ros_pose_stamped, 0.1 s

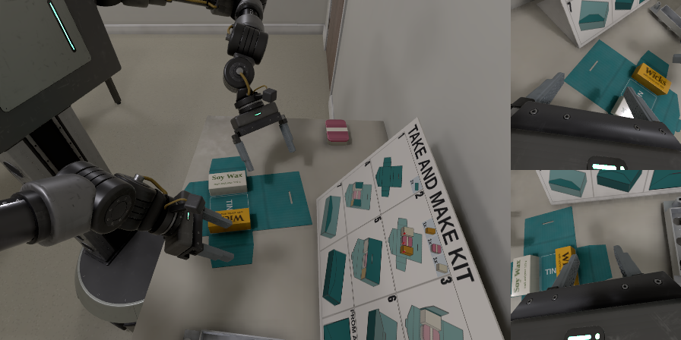R 556 -70 857, 58 36 -73, 53 -85 0, 64. L 546 172 861, 58 -39 -72, -55 -83 1, 110. Camera 766 -302 1397, -33 58 -74, 90 44 -5
right_pose: {position: {x: 0.5559, y: -0.0698, z: 0.8568}, orientation: {x: -0.895, y: -0.255, z: -0.351, w: 0.099}}
right_gripper: {position: 0.0641}
left_pose: {position: {x: 0.5458, y: 0.1721, z: 0.8611}, orientation: {x: 0.888, y: -0.267, z: 0.357, w: 0.110}}
left_gripper: {position: 0.1099}

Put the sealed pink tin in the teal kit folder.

right_pose: {position: {x: 0.5729, y: -0.0987, z: 0.8565}, orientation: {x: -0.897, y: -0.256, z: -0.348, w: 0.098}}
left_pose: {position: {x: 0.5853, y: 0.2161, z: 0.8694}, orientation: {x: 0.913, y: -0.162, z: 0.368, w: 0.065}}
